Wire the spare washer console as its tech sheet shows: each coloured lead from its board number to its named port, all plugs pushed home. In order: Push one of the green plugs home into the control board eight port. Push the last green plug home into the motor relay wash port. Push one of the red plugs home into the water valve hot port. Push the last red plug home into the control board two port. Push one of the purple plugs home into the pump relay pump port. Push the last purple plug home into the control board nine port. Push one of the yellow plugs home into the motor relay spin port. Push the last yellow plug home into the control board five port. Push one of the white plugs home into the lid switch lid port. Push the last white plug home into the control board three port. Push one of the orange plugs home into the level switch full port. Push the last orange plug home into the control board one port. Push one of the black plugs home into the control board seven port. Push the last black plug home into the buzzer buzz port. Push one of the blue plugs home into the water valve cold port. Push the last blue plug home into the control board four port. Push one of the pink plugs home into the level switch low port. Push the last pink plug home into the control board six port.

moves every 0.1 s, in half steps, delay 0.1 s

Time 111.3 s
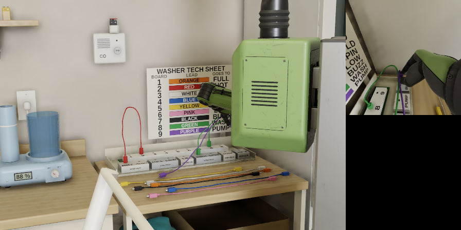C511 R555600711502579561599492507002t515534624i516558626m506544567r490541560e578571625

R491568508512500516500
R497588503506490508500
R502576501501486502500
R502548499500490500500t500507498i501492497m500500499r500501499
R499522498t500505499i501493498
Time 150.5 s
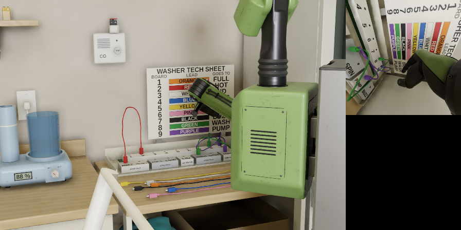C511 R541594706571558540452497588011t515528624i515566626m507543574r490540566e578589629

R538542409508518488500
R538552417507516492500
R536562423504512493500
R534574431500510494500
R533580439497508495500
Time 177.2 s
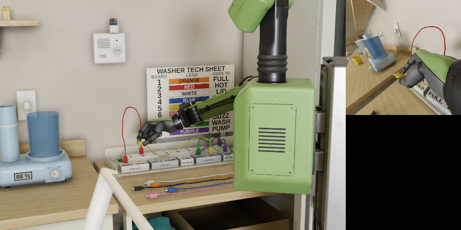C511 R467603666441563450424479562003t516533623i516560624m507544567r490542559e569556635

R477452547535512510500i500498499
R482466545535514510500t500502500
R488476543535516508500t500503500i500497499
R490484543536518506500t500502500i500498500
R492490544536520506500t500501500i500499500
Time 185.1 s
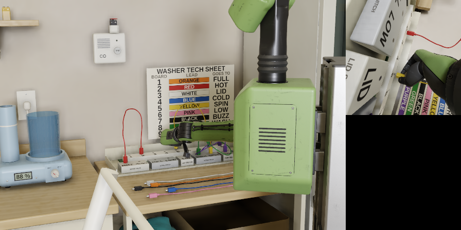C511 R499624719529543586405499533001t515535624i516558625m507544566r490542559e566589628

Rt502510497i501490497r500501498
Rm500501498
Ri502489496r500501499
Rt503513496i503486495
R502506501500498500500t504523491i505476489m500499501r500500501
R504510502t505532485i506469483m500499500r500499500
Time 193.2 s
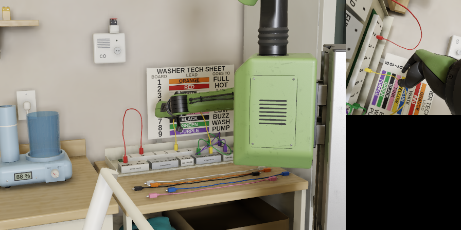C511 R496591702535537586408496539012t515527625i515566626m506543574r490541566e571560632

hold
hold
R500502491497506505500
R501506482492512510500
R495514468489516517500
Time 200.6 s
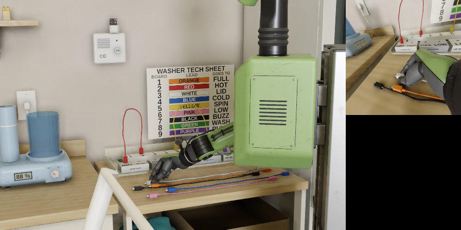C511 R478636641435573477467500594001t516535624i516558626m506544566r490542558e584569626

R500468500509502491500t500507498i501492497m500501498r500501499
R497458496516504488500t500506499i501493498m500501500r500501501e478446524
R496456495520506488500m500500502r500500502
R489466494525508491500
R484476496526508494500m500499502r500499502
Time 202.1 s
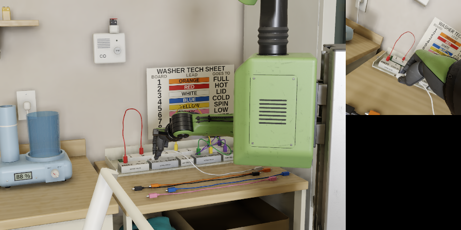C511 R483613653480592535474461588001t516535625i516558626m507544567r490542559e573581623

R523464549515508465500
R519466552511508463500
R518470555510506462500t500508497i501491497m500500499r500500499
R518472558505504462500t501509497i502490497m500501498
R519476561503504461500t501510497i502489496r500501498
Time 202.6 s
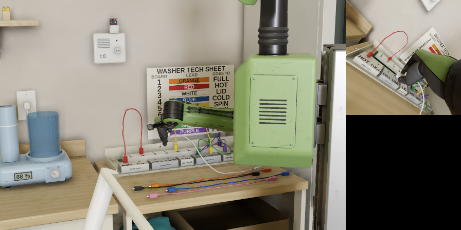C511 R489604667512588545466461586001t516535624i516558626m507544566r490542559e565581624

R521478562499502461500t501512497i502488496m500501498r500501498
R523480563497502460500t501513496i502487495m500500498
R527482563494502460500r500501499
R531486565492500461500
R533492564489500462500m500500499r500500499
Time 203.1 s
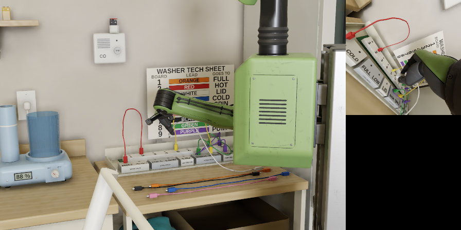C511 R496599683543580542457477587001t516535625i516558626m507545564r490543557e556580626

R537506561488498464500
R537526557487494465500
R527562538492488477500
R515588518495484488500
R507588504497486496500
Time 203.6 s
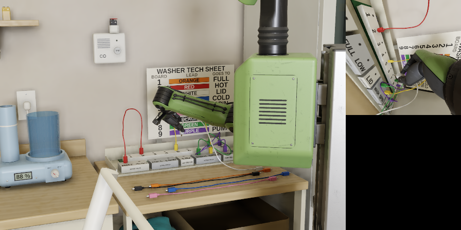C511 R505607696561569538449499586001t516535625i516558626m507545563r490543556e554581625

R503564499498490499500t501511496i502488496
R501534498499494502500t500508498i501492498
Rt500506498i500494498m500500501r500500501
R498500499i501493498m500500503r500499502
Rr500499503
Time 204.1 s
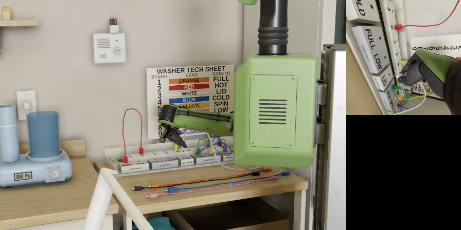C511 R505618696560569541444500583002t516535625i516558626m507545563r490543556e556584623

hold
hold
hold
R501508498504492497500
R501518498505484496500m500499501
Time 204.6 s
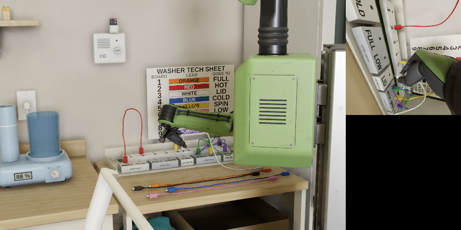C511 R505619696559569542442500581002t516534624i516558626m507545566r490542559e557584623

R501520498504486497500
R500518500501492498500
R500514500500494500500
R500514500
R500510500500496500500
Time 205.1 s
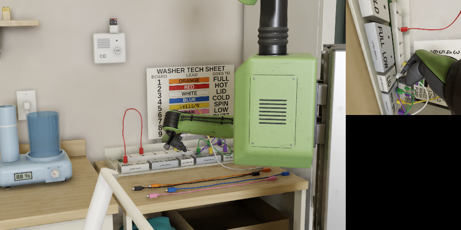C511 R505623697556567548435499576001t516534624i516558626m507544567r490542559e561585623

R500508500
hold
Rt502508498i501492497
R502504501t503509498i501491497m500500499
Rt503510498i502490497m500501498r500501499
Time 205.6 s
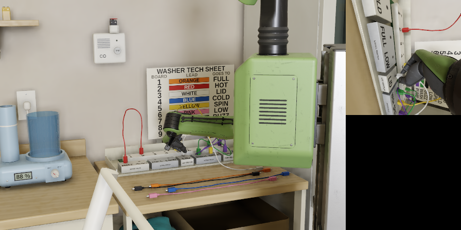C511 R505624697556567549434499575001t515535624i516558626m507544566r490542559e561585623

Rt503511497i502489497r500501498
Rt503512496i502487496m500501498
Rt503512496m500500498r500500498
hold
R503504499t503516495i503484494
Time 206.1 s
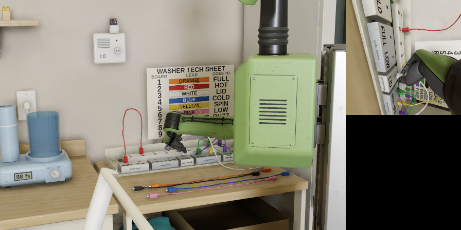C511 R505624697556567549434499575001t515535624i516558626m507545563r490543556e561585623

R503506499t504526489i505474487m500500501r500500501
R505510498t506534483i507466481
R505514498500498500500i507466481m499500500r499500500
R506514497r500500499
Rm500500499
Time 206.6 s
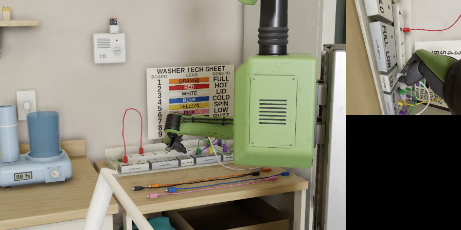C511 R506625696555567550433499575000t516537624i516558626m506545564r490543556e562585623

hold
hold
R506516501
R508520502498500499500
R510520503
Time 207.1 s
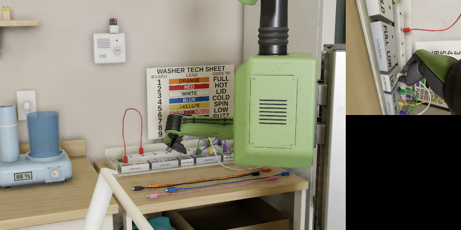C511 R506625696554567550433499574000t516537624i516558626m507545563r490543556e562585623

R508518502498500499500
R505516498498498499500
R502516496
R504516500
R506514501
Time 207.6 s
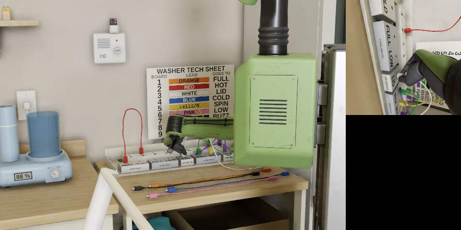C511 R506626696553567551432498573000t516537624i516558626m507545563r490543556e563585622

hold
hold
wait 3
R504508502t503517494i503481493
R503504504498502499500t501500500i500499500
R500500504t500499500i500501500
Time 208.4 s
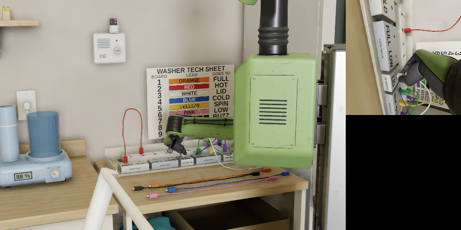C511 R506626696554567551432499574001t516536624i516559626m507545563r490543556e563585622

R499496502t500498500i500503500
R493486496500500500500t500498499i500504499
R484474487502498501500t499494499i499507499m500500502r500499502
R472462476502496501500t499493500i499505500m500499505r500499505
R467452468502496501500m500499504r500498508
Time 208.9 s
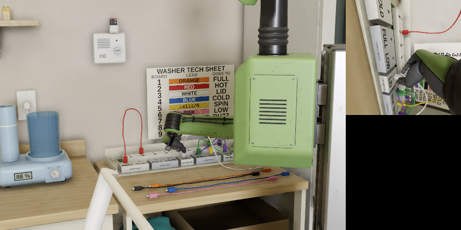C511 R503621694553567552432498573010t515529624i515566625m507544565r490542558e562584623

R462440461502494501500t500498501m500499506
R461434458502494501500m499501504r500499505
R466440463502494501500t500501500m499501504
R474456472502494501500m500500502
R487476486m500500502r500500501
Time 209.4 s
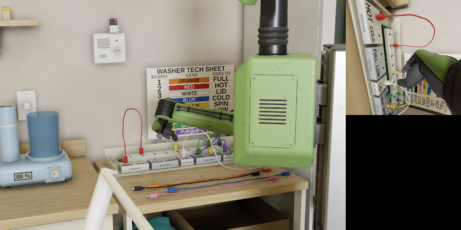C511 R494607685550566556428496569012t515528624i515567626m506544571r490540565e558584624

Rm500500502
R500500500m500500502
hold
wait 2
R500496500
R500486500e500486500
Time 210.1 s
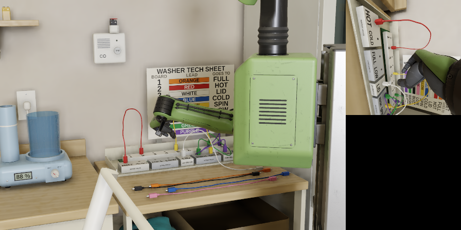C511 R493606684550566556428496569012t515528624i515566626m506544574r490540566e558583624

R500470500e500470500
R501456498e500458500
R501446498e499454502
R500444500e499450502
R502448501e499452502
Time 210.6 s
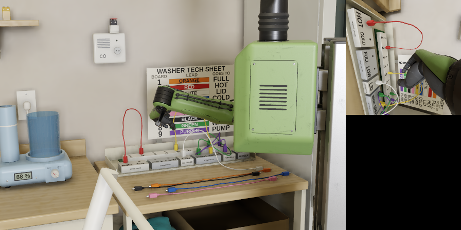C511 R493594684550566556428496569012t515528624i515566626m506544574r490540566e557573624

R503452499e500454500
R503452499e500454500
R501450498e500454500
R500452500e500454500
R500454500e500454500
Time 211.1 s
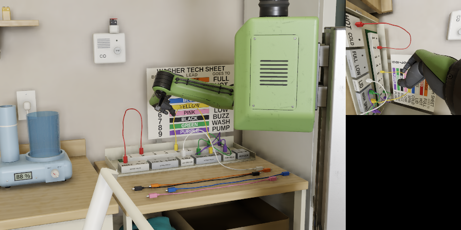C511 R493582684550566556428496569012t515528624i515566626m506544574r490540566e557561624

R500460500e501456498
R501472498e504464497
hold
R500498500
hold
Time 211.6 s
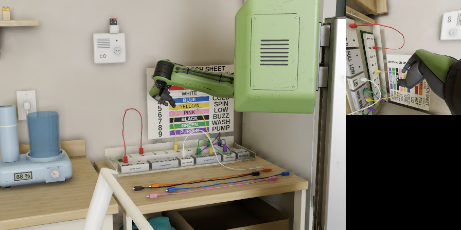C511 R493576684550566556428496569012t515528624i515566626m506544574r490540566e558554624

hold
hold
hold
R500498500
hold
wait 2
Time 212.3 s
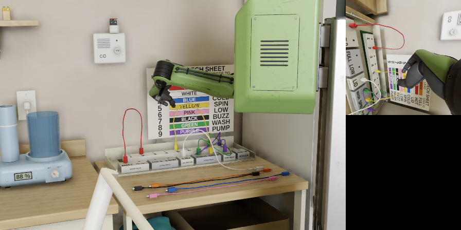C511 R493576685550566556428496569012t515528624i515566626m506544574r490540566e558554624

R519510499499506497500
R538524498498514495500
R563540498497524494500
R580548496495532493500
R590554495496536491500
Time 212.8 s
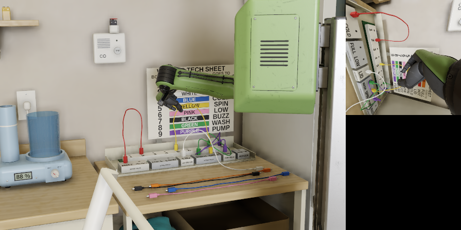C511 R505583684560565546439500579012t515528624i515566626m506544574r490540566e562553624

R591554493497538489500
R589552492499538490500
R588552489500536491500
R591552488501536489500
R592552487501536489500
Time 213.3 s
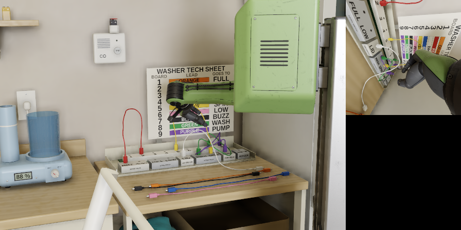C511 R529597681577559523468505595012t515528624i515566626m506544574r490540566e568555622

R592552487501536489500
R591552484501534489500
R590554486503534490500
R590554486503534490500
R589554487505532491500
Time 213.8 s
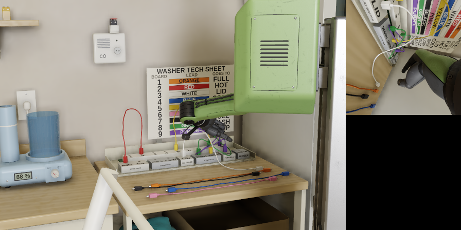C511 R553611676586552498499504600012t515528624i515566626m506544574r490540566e572558618

R589556487505530491500
R586560488504528493500
R579564489504526497500
R559558492504520502500
R538546493503512504500
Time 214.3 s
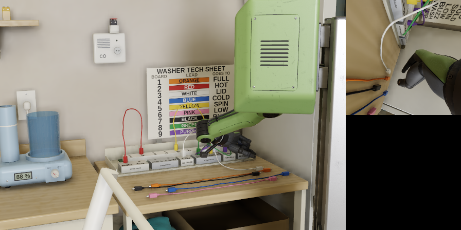C511 R573626673585548479523501597012t515528624i515566626m506544574r490540566e573564614

R516526495503506504500
hold
hold
hold
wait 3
R501500503502490501500
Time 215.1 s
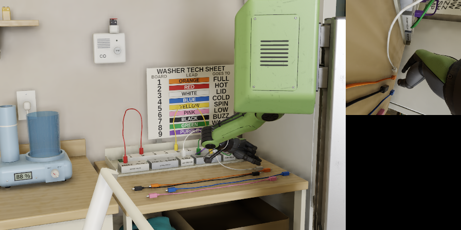C511 R575629672584550478526500597012t515528624i515566626m506544574r490540566e572565613

R503500504502480501500
R504500502501472503500
R501502498502468505500
R498510499501470507500
R496516503498478508500
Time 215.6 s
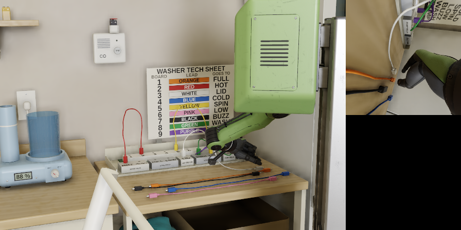C511 R576630673585552496505499600012t515528624i515566626m506544574r490540566e583561613

R497524510499488511500
R498530512499496511500
R500526509500500509500
R500516504
R500506500501500503500
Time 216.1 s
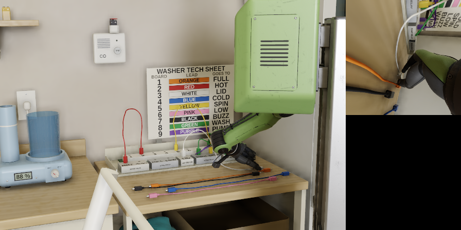C511 R576636676581559502498500600012t515528624i515566626m506544574r490540566e583562612

hold
R500500500
hold
Rt500504500i501494500
Ri501493500
Rt500504500i501493499
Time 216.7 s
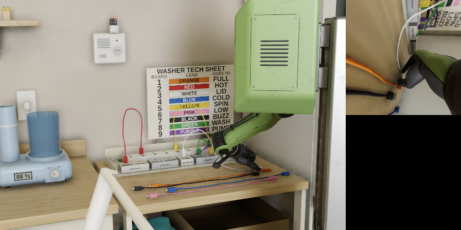C511 R576636676580560502498500600008t515530624i515563626m506544574r490540566e583562612

Rt500504500i501493499
Rt500504500i501494500
Rt500504500
Rt500503499i500497499
Rt501507497i501493496m500500498r500500498
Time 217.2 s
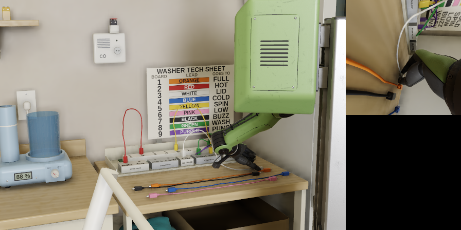C511 R575636676580560502498500600003t515533625i516558626m506544574r490540566e583562612

Rm500500497r500500497
Rt501504499i501497499m500500497
Rt500504499m500500497r500500497
Rm500500497r500500497
Rm500500497
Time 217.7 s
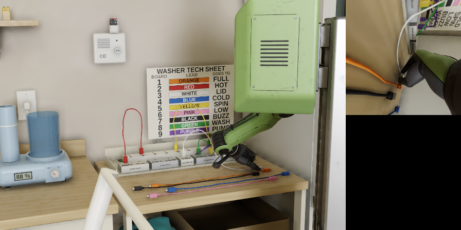C511 R576636676580559502498500600002t515533624i516558625m507544570r490540562e583562612

R500500500t500505499i500495498m500500497r500501498
R500496500
R497490501501500498500t501505499
R490466501502502492500
R478442502504504489500
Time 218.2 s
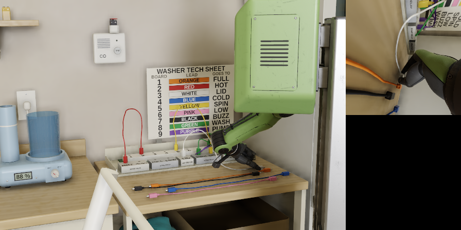C511 R575634676582558502498499600002t515533624i516557625m507544567r490541560e583561613

R452430504512508495500
R428430502517512507500
R414432503520514518500
R411436499521514523500
R411438499522514526500
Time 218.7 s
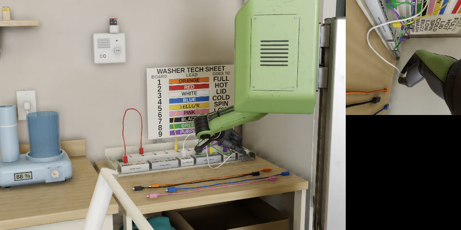C511 R557617676577563503509485599002t515533624i516557625m507544567r490541560e577558617

R414436498521514528500
R418438500520514529500
R419442501518514530500
R424448506517512532500
R426452510517512532500
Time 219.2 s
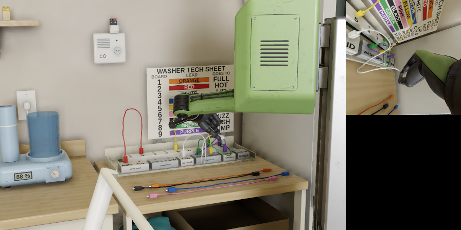C511 R535602677559581507526473593002t515533624i516557625m507544567r490541560e567557621

R430458516516510534500
R431462521515508535500
R434468525513508535500
R436470529513508535500
R437472532513506535500
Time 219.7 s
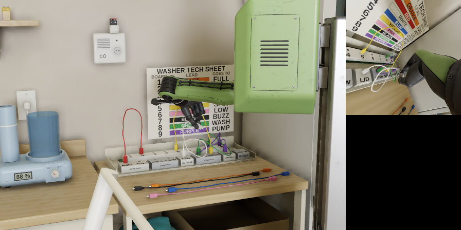C511 R516593683532594514543472586002t515533624i516557625m507544567r490541560e557556622

R440474535513506535500t501507498i501494498r500501499
R440476538512506536500t501508498i501493498m500500498r500501498
R441476541512506536500t501509498i501492498r500501498
R442476543512504536500t501510497i502491497m500500497r500501498
R444478544512504536500t501511497i502489496m500501498r500501498
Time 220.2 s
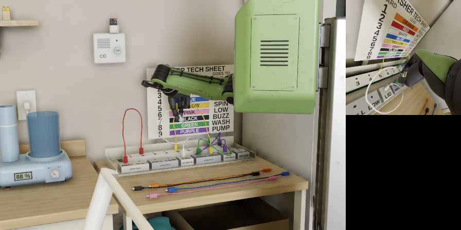C511 R500587694503597523555479581002t515534624i516557625m507544565r490543558e548554623

R448480545512504536500m500501498
R452478546512506536500
R455478548512506536500
R457476549512506536500
R460476549512506536500
